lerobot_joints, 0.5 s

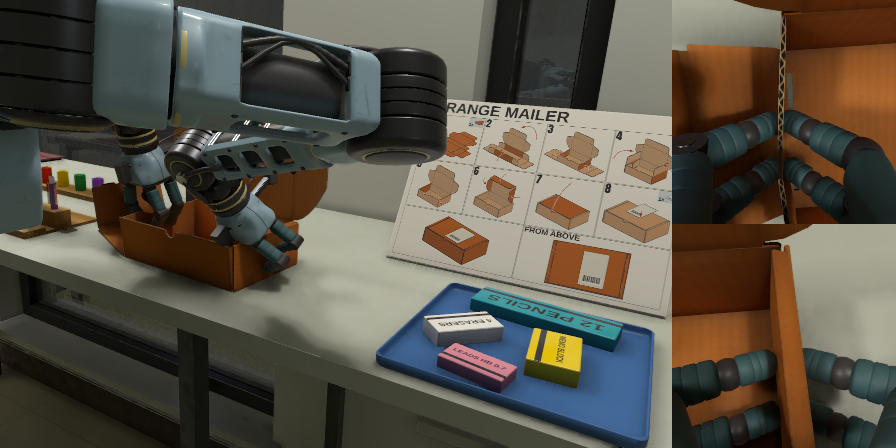R joints 84 37 -107 124 -143 83 9, 465 -106 877, 59 -9 -80, -6 -100 6, 7, tips 19 -11 106, 19 13 107, -19 14 107, -19 -9 105. L joints 112 38 -124 120 -100 61 -9, 439 122 901, 24 -1 -97, -4 -100 0, 0, tips 18 4 129, 19 -8 125, -19 -8 126, -19 6 126. Torso joints 683. Base. Camera -158 -618 1174, 81 52 -27, 55 -83 5
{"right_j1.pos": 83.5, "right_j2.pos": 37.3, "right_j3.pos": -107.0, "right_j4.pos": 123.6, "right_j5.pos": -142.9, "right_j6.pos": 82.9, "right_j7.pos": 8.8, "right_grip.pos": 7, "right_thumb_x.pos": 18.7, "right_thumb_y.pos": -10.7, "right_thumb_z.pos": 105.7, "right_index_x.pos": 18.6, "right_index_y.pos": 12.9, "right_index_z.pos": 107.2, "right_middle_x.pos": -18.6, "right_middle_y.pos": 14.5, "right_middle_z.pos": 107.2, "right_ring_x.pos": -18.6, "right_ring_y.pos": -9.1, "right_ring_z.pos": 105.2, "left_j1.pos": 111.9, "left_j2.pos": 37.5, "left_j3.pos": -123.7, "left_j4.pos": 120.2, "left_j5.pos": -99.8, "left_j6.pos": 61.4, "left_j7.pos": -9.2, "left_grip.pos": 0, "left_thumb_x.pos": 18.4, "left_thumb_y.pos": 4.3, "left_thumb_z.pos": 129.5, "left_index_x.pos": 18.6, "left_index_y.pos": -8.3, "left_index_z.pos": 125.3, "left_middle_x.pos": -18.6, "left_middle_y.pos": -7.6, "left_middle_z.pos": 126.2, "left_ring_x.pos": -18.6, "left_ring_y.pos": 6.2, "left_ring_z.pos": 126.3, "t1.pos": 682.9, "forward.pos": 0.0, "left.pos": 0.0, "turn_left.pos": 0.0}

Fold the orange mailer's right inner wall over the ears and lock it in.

{"right_j1.pos": 83.5, "right_j2.pos": 38.2, "right_j3.pos": -107.5, "right_j4.pos": 125.0, "right_j5.pos": -145.5, "right_j6.pos": 82.4, "right_j7.pos": 9.5, "right_grip.pos": 4, "right_thumb_x.pos": 18.7, "right_thumb_y.pos": -10.5, "right_thumb_z.pos": 105.6, "right_index_x.pos": 18.6, "right_index_y.pos": 11.0, "right_index_z.pos": 106.0, "right_middle_x.pos": -18.6, "right_middle_y.pos": 12.0, "right_middle_z.pos": 106.2, "right_ring_x.pos": -18.6, "right_ring_y.pos": -8.2, "right_ring_z.pos": 104.5, "left_j1.pos": 111.9, "left_j2.pos": 37.5, "left_j3.pos": -123.7, "left_j4.pos": 120.1, "left_j5.pos": -99.5, "left_j6.pos": 61.5, "left_j7.pos": -9.4, "left_grip.pos": 0, "left_thumb_x.pos": 18.4, "left_thumb_y.pos": -18.6, "left_thumb_z.pos": 114.6, "left_index_x.pos": 18.6, "left_index_y.pos": 11.3, "left_index_z.pos": 115.5, "left_middle_x.pos": -18.6, "left_middle_y.pos": 8.4, "left_middle_z.pos": 116.7, "left_ring_x.pos": -18.6, "left_ring_y.pos": -10.1, "left_ring_z.pos": 116.5, "t1.pos": 682.9, "forward.pos": -0.1, "left.pos": -0.1, "turn_left.pos": 0.0}
